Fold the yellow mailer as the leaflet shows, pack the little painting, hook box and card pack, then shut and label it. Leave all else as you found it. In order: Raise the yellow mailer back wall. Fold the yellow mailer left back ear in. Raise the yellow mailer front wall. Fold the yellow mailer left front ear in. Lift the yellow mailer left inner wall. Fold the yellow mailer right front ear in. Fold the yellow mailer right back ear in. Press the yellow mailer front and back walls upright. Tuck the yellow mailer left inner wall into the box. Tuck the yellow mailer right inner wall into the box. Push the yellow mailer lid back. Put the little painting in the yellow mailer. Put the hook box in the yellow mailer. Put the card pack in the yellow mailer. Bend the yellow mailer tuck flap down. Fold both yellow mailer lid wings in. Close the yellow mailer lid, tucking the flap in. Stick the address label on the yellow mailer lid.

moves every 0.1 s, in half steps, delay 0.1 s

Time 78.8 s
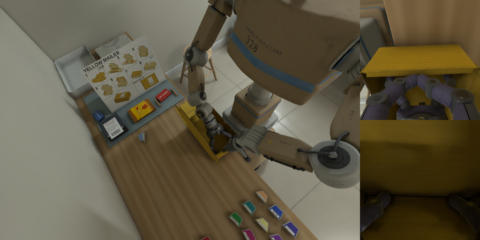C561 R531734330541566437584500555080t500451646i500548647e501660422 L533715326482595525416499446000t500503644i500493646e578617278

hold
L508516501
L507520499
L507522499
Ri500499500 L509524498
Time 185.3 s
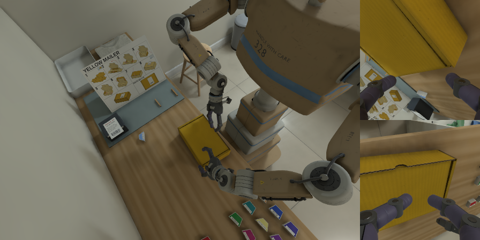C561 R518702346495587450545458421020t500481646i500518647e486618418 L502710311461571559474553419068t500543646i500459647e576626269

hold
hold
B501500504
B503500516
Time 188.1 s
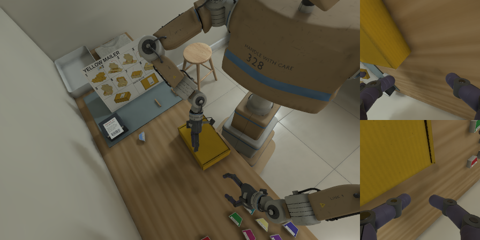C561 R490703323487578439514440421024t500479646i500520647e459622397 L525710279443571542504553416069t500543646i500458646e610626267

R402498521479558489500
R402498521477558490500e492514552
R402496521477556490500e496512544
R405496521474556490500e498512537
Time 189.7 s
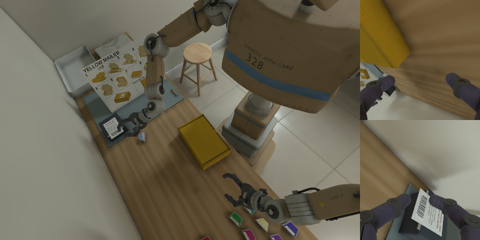C561 R398700348416550480447432550024t500479646i500520647e460638419 L525710279443571542504553416069t500543646i500458646e610626267

R438492528483532501500
hold
R503496500
hold
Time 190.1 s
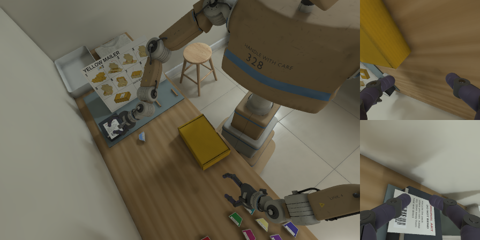C561 R390700351414549488455436562024t500479646i500520647e461640416 L525710279443571542504553416069t500543646i500458646e610626267

R503498498
R505514496
R505532496
R505540496
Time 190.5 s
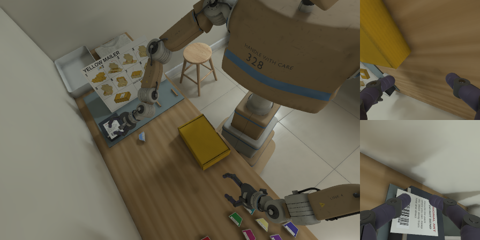C561 R390702351414549488455436562024t500479646i500520647e461640415 L525710279443571542504553416069t500543646i500458646e610626267

R505538496
R504532499
R503526500
R502524503
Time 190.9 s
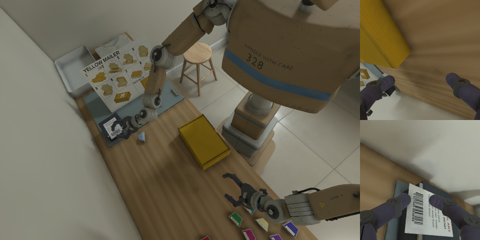C561 R390712350414549488455436562024t500479646i500520647e465645409 L525710279443571542504553416069t500543646i500458646e610626267

R502520503
R502510503
hold
hold
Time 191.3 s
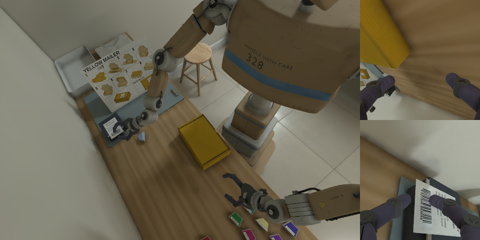C561 R390715350414549488455436562024t500479646i500520647e467647407 L525710279443571542504553416069t500543646i500458646e610626267

hold
hold
hold
R506494501
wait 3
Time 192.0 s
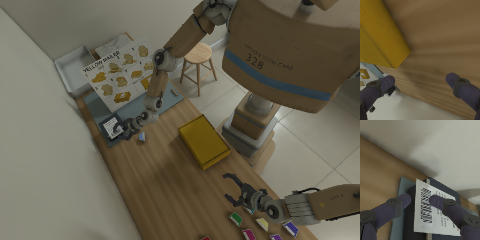C561 R390715350414549488455436562024t500479646i500520647e467647408 L525710279443571542504553416069t500543646i500458646e610626267

R499496506t500505500i500495500
R496496511
R493498513i500495500
R494496512t500505500i500495500
R497490510t500504500i500495500
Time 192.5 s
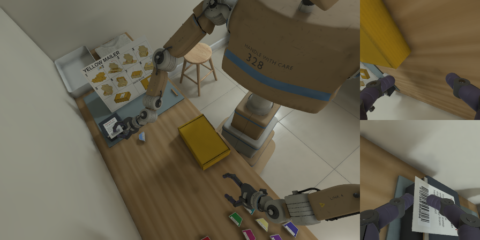C561 R389715352414549488455436562014t500484646i500515647e467647409 L525710279443571542504553416069t500543646i500458646e610626267

R501484507t500505500i500495500
R502482503t500505500i500495500
R503480500t500505500i500495500
R501480502t500505500i500495500
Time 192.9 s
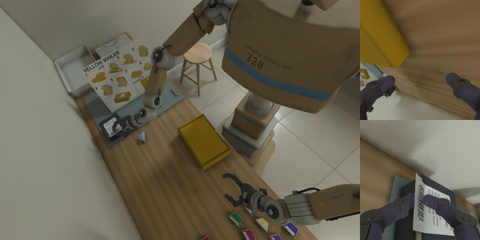C561 R388713353414549488455436562005t500489646i500511647e466646411 L525710279443571542504553416069t500543646i500458646e610626267

R499482506t500504500i500495500
R501488504t500503499i500495498
R502492503t500505497i500490495
R499486506t500506497
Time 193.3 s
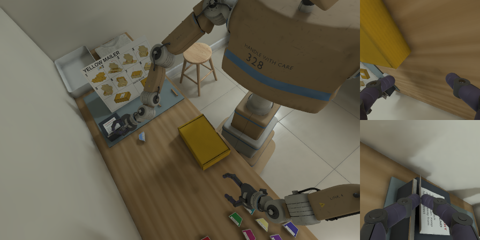C561 R388710354414549488455436562000t500493646i500508648e464645413 L525710279443571542504553416069t500543646i500458646e610626267

R496478511t500507497i500489495
R494472515i500490496
R495472514
R494474515
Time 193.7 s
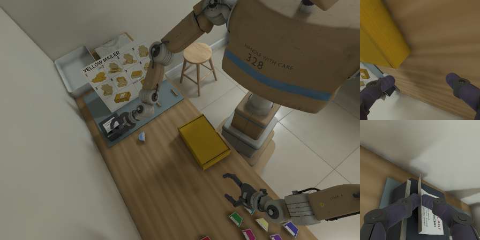C561 R387707355414549488455436562000t500493646i500507647e463643416 L525710279443571542504553416069t500543646i500458646e610626267

R494472512
R493466513
R493462513
R494458512
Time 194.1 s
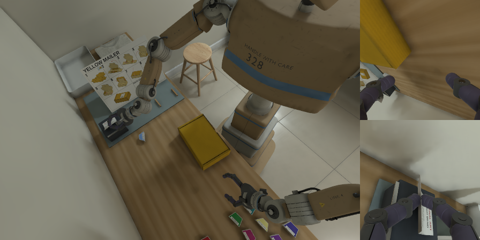C561 R385702358414549488455436562000t500494646i500506647e461640420 L525710279443571542504553416069t500543646i500458646e610626267

R494454512
R497446510
R499442506
R500460503
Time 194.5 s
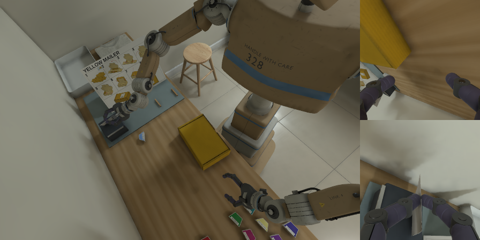C561 R383692360414549488455436562000t500494646i500506647e459637425 L525710279443571542504553416069t500543646i500458646e610626267

hold
hold
hold
hold
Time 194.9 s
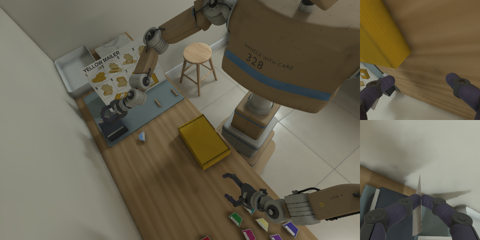C561 R383688360414549488455436562000t500494646i500506647e458635427 L525710279443571542504553416069t500543646i500458646e610626267

hold
R506496501
hold
hold
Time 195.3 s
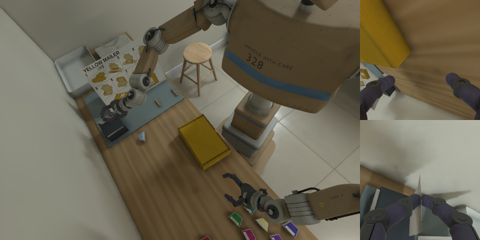C561 R383688360414549488455436562000t500494646i500506647e458635427 L525710279443571542504553416069t500543646i500458646e610626267

R503496500
hold
R510496500500496497500
R553492499501480484500e497488538
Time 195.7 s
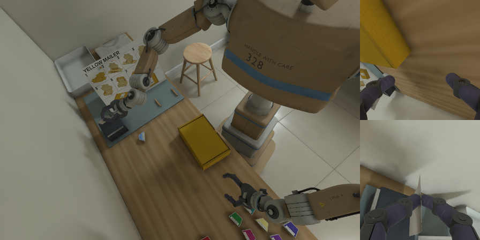C561 R383688360414549488455436562000t500494646i500506647e458635427 L525710279443571542504553416069t500543646i500458646e610626267

R597486501499462473500e499476570
R618482505498452471500e503468582
R621484505496448475500e506460579
R623490505492444483500
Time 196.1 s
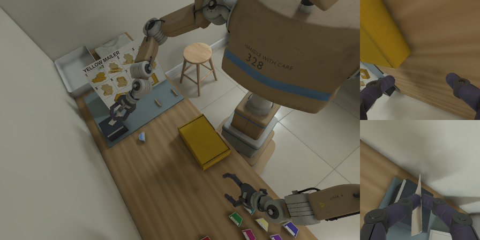C561 R403686360430562465429446546000t500494646i500506647e459628445 L525710279443571542504553416069t500543646i500458646e610626267

R622492504488444494500
R623492505484446505500
R625492507478450514500
R624492510474456522500
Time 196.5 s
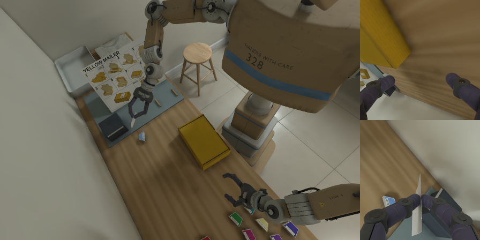C561 R426685360449560439416450522000t500494646i500506647e462621458 L525710279443571542504553416069t500543646i500458646e610626267

R625490511472462529500
R624490515471472535500
R620492518474480535500
R624492520477486536500
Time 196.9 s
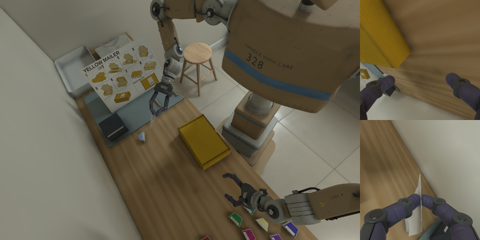C561 R452683362459539417422438509000t500494646i500506647e467625464 L525710279443571542504553416069t500543646i500458646e610626267

R623490518479490534500
R624488520482494532500
R616488519484498528500e568580500
R573492512491500517500
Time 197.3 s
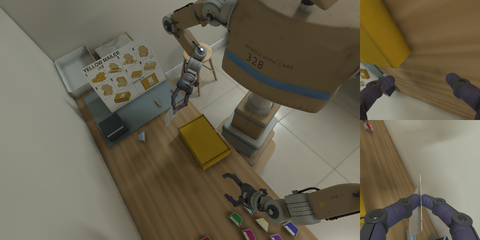C561 R481681366460515410440421514000t500494646i500506647e483647466 L525710279443571542504553416069t500543646i500458646e610626267

hold
hold
hold
R504496502498500501500
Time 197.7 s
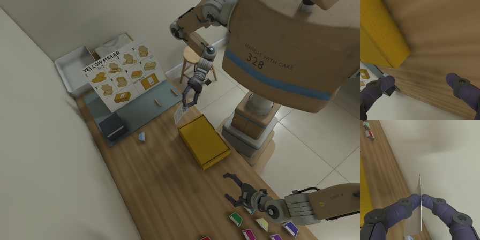C561 R487680367459510409444419516000t500494646i500506647e485649466 L525710279443571542504553416069t500543646i500458646e610626267

R504496502
L504496499
L506496498 B500500498
L508498497500498500500 B499500496
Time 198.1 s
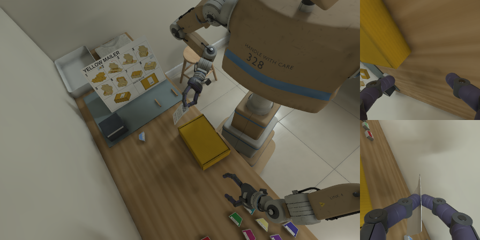C561 R487680367459510409444419517000t500494646i500506647e485649466 L526710279443571542504553416069t500543646i500458646e610626267

L511498494500496500500 B498500493
L514496492500496500500 B498500491
L515496491500496500500 B498501489
L516498488500494500500 B498501487
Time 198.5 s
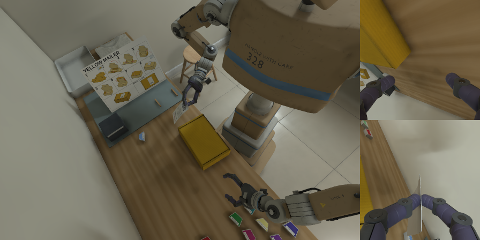C561 R487680369457509410445419518000t500494646i500506647e487649468 L526710279443571542505553416069t500543646i500458646e610626266

L521498484500494500500 B497501485
L523498484500494500500 B496500483
L525498483500492500500 B496500481
L525498483500492500500 B496501480
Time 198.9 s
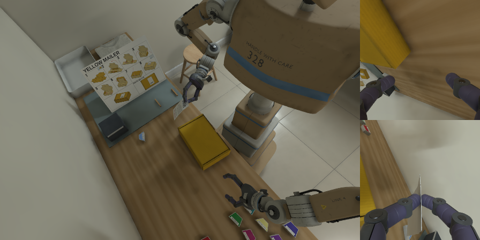C561 R487680374453510412445419520000t500494646i500506647e492649473 L526710279443571542505553416069t500543646i500458646e611626264

L524496479500492500500 B496501480
L527496476501492502500 B495501478
L528498478501490502500 B495501476
L530498479498490501500 B495501476
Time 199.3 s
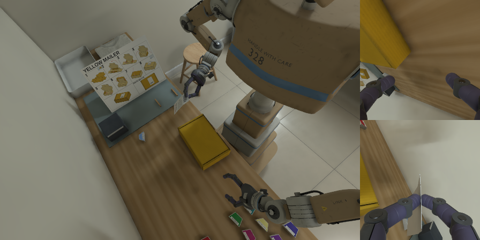C561 R488680381448510415447419523000t500494646i500506647e499649479 L526710279443571542505554416069t500543646i500458646e611625262

L530496477500490500500 B495501476
L530498477500490500500 B495501476
L530498477500492500500 B495501476
L528498478500492500500 B496501476
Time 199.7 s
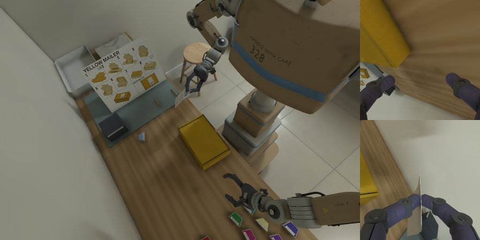C561 R490680389442509419449419527000t500494646i500506647e508649486 L526710279443571541505553416069t500543646i500458646e611625259

L528498478500490500500 B496501477
L528498478500490500500 B495500478
L525496480500492500500 B495500479
L525496483500494500500 B496501480
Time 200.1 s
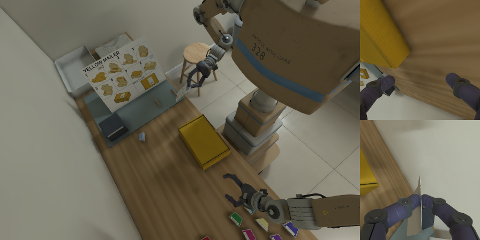C561 R493680397436510424451419531000t500494646i500506647e519649494 L526710279443571542505553416069t500543646i500458646e610624257

L522498483500492500500 B496501481
L519498482500492500500 B497501483
L520496487500494500500 B497501485
L519498488500496500500e512492496 B497500487
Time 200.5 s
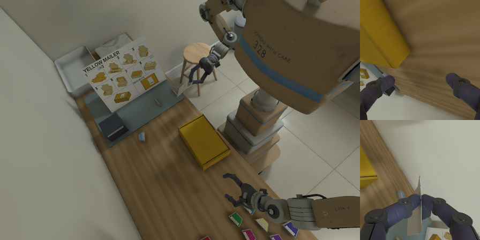C561 R495680403432509427453419533000t500494646i500506647e524649497 L525710279443571542505553416069t500543646i500458646e610624255

L515498491500496500500 B498500489
L509496493 B498500491
L506496495500498500500 B499500493
L506498498 B499500495
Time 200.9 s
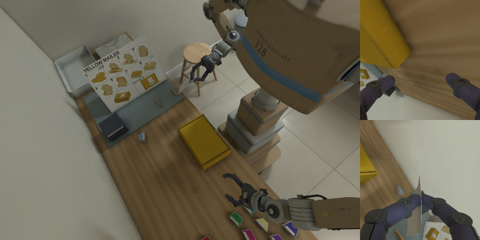C561 R496680406430510429454419535000t500494646i500506647e529649500 L526710279443571542504553416069t500543646i500458646e609623254

L504498499
hold
hold
R506506455503480500500 L488494524494522515500t500498500i500502500
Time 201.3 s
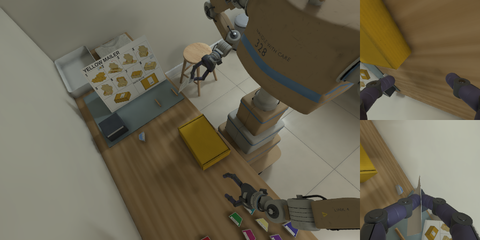C561 R497680407429510430454419535000t500494646i500506647e530649500 L526710279444571542504553416069t500543646i500458646e609623254

R511514407506462498500 L477490548487542528500t500488500i500512500
R512518392510456497500 L470488559485550532500
R514518391513454497500 L470488562483550534500t500488500i500512500
R515518389519452498500 L469486565483550536500t500488500i500512500
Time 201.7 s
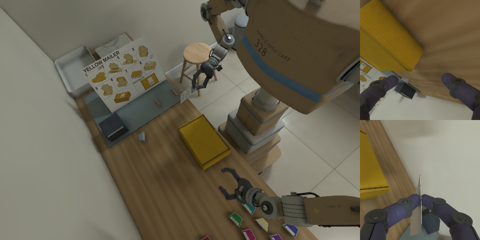C561 R499683391445513417447418522000t500494646i500506647e524651496 L521709288444565551475545414053t500535646i500465647e604624256

R517518388522452498500 L469484567483550536500t500489500i500512500
R515518386524456499500e423498428 L465484573481552535500t500496499i500506499
R514518388524460499500 L462484575480550533500t500496500i500504500
R515518386524464499500 L457482582479550534500t500497499i500504499
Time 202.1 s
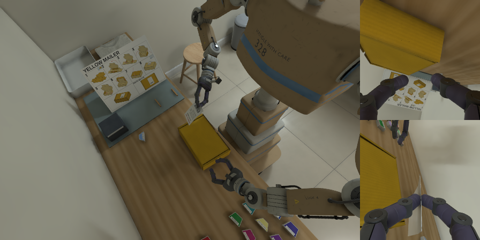C561 R502688367474525407444417493000t500494646i500506647e511652484 L514706302450559563435523427029t500523646i500477647e594626259

R514516395522472498500 L460482579482546532500t500492498i500510497
R511508436514482499500 L477488551489528519500t500499500i500502500
R507500479 L495494519498510507500t500496499i500507498
Lt500503501i500496502
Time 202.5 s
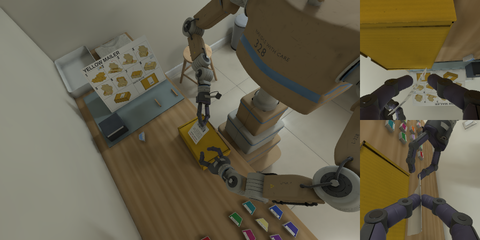C561 R505692346493538408447420471000t500494646i500506647e501653466 L506704317458558570413499450017t500518645i500484645e581625266

Lt500502501
hold
hold
R498498501
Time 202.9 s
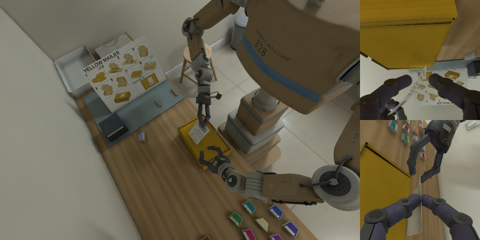C561 R506692346494539408448420470000t500494646i500506647e500653465 L506703317459557571413498451023t500520646i500481646e581625266

L502498499
R500498503
hold
L501496502
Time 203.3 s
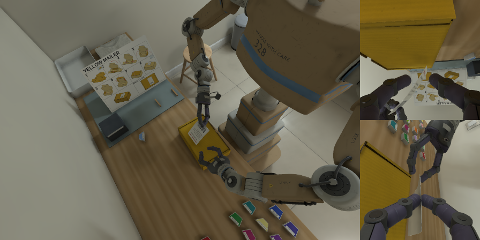C561 R505692346494539408448420470000t500494646i500506647e500652465 L506703317459557571413498451024t500520646i500480647e581625266

hold
R501510502500500497500 L497498510
R499534506505500491500 L491502525
R501548507507502487500 L483504536
